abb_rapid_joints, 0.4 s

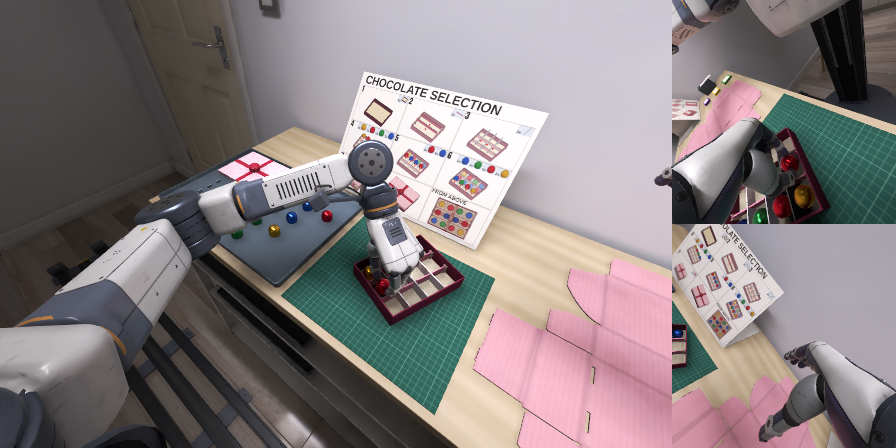R joints 112 72 -77 117 -95 91 -136, 477 -319 272, 0 0 -100, 100 0 0, 96, tips 15 -12 123, 21 106 124, 4 106 125, -13 107 122, -28 104 102. L joints 70 24 -68 94 106 -91 -67, 438 15 40, 0 1 -100, 72 69 1, 11, tips 15 -28 124, 15 -65 125, 7 -45 64, -10 -42 57, -22 -41 52. Torso joints 569. Base. Head 15 44. Camera 129 22 482, 69 19 -70, 26 -96 0
T_ROB_R: MoveAbsJ [112.0,72.4,-76.8,117.3,-94.5,91.0,-135.6], vmax, fine, tool0;
T_ROB_R: g_MoveTo 96.0;
T_ROB_R: Set_thumb [15.0,-12.0,123.1];
T_ROB_R: Set_index [21.1,105.6,124.2];
T_ROB_R: Set_middle [4.0,106.3,125.3];
T_ROB_R: Set_ring [-12.5,106.7,121.6];
T_ROB_R: Set_little [-28.1,104.4,102.2];
T_ROB_L: MoveAbsJ [69.7,24.2,-68.0,94.4,106.4,-91.1,-66.9], vmax, fine, tool0;
T_ROB_L: g_MoveTo 11.4;
T_ROB_L: Set_thumb [14.9,-28.4,124.2];
T_ROB_L: Set_index [14.9,-65.1,125.5];
T_ROB_L: Set_middle [6.9,-44.6,63.8];
T_ROB_L: Set_ring [-9.9,-42.3,57.1];
T_ROB_L: Set_little [-21.6,-41.2,52.1];
Set_torso [569.4];
Set_base [0.0,0.0,0.0];
Set_head [15.4,44.3];

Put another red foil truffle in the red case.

T_ROB_L: MoveAbsJ [69.4,24.2,-68.1,94.4,106.1,-90.9,-67.2], vmax, fine, tool0;
T_ROB_L: g_MoveTo 9.9;
T_ROB_L: Set_thumb [15.0,-28.1,124.1];
T_ROB_L: Set_index [15.1,-65.2,125.4];
T_ROB_L: Set_middle [6.9,-44.0,64.4];
T_ROB_L: Set_ring [-9.8,-42.0,57.5];
T_ROB_L: Set_little [-21.3,-41.0,52.0];
Set_base [0.0,-0.1,0.0];
